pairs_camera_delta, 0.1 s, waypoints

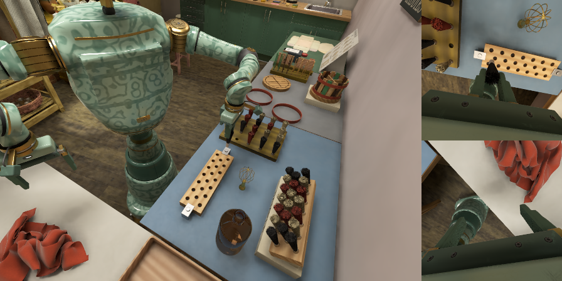R -477 101 560, -6 70 72, -82 38 -44, 110. L 74 -31 752, -6 69 72, -48 61 -63, 24. Base. Camera 710, 6 -69 -72

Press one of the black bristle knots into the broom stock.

R: position x=+0 y=+0 z=+0 rotation rx=+0.3 ry=-0.2 rz=+0.2 | L: position x=-44 y=+64 z=-65 rotation rx=-0.2 ry=-0.3 rz=-0.5 grip=-24 | base forward=+0 left=+0 turn_left=-0.1
